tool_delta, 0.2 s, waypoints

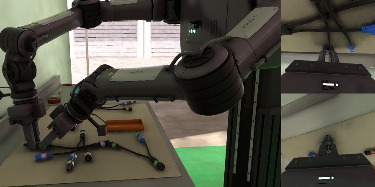R -301 300 707, 11 99 -2, 11 1 99, 15. L -267 298 703, -70 71 8, -11 0 -99, 16. Base. Camera 1136, 0 22 98, 100 0 0

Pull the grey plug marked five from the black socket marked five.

R512501497499505500485 L499500499500500500484 B500500500
